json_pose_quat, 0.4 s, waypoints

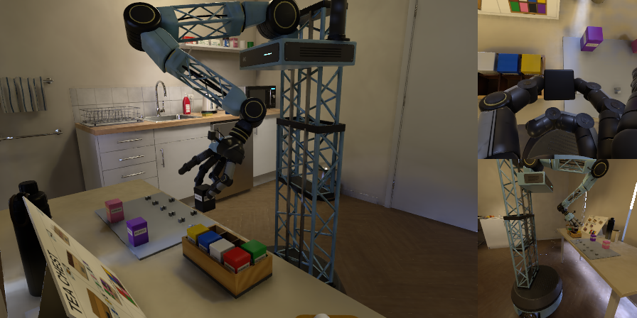R 443 264 177, 63 14 -77, 29 -96 7, 43, tips 0 -32 176, 30 115 165, 0 34 179, -30 -26 119. Base. Camera 648 1061 481, -35 -90 -25, -93 37 -2
{"arm": {"position": [0.443, 0.264, 0.177], "rotation": [0.019, -0.929, -0.148, -0.340], "gripper": 0.043, "thumb": [0.000, -0.032, 0.176], "index": [0.030, 0.115, 0.165], "middle": [0.000, 0.034, 0.179], "ring": [-0.030, -0.026, 0.119]}, "base": [0.000, 0.000, 0.000]}

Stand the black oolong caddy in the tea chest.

{"arm": {"position": [0.353, 0.356, 0.165], "rotation": [0.019, -0.928, -0.148, -0.341], "gripper": 0.028, "thumb": [0.000, -0.020, 0.173], "index": [0.030, 0.116, 0.164], "middle": [0.000, 0.019, 0.176], "ring": [-0.030, -0.025, 0.119]}}
